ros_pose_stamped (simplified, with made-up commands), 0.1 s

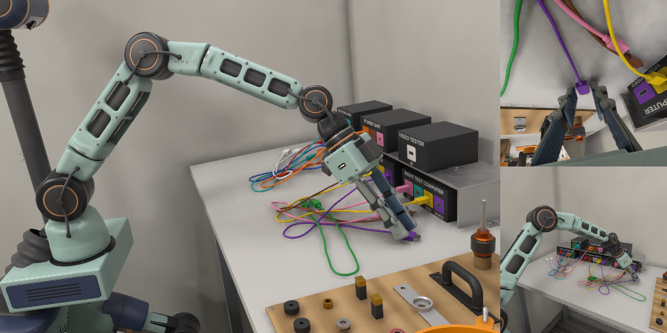R 715 -190 26, 44 -38 -81, 65 76 0, 28. Base. Camera 464 -976 444, -2 95 -32, 99 -3 -14
pose: {position: {x: 0.7151, y: -0.1900, z: 0.0260}, orientation: {x: 0.332, y: 0.891, z: -0.108, w: 0.289}}
gripper: {position: 0.0279}
base: {forward: 0.0000, left: 0.0000, turn_left: 0.000}

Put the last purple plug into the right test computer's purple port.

pose: {position: {x: 0.7149, y: -0.1900, z: 0.0262}, orientation: {x: 0.332, y: 0.891, z: -0.108, w: 0.289}}
gripper: {position: 0.0000}
